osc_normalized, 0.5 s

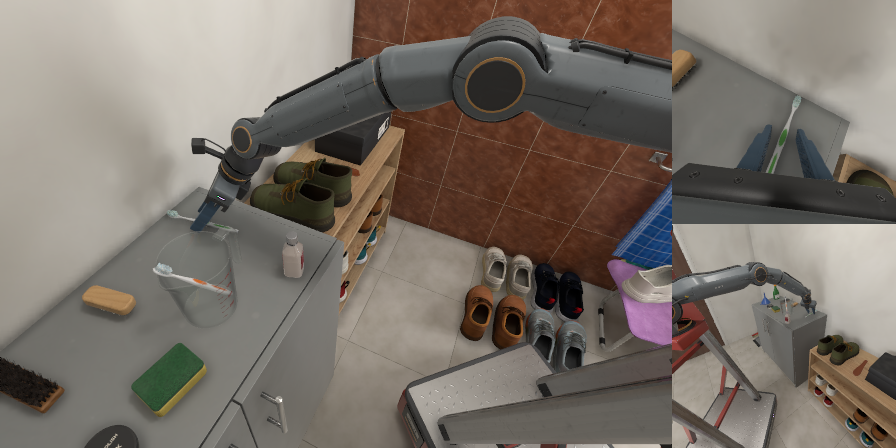R 597 746 819, 22 53 -82, 93 -38 0, 45. Camera -87 681 1427, 66 -26 -70, -33 -94 4

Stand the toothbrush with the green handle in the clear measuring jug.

[0.001, 0.002, -0.010, 0.000, 0.000, 0.000, 0.92]
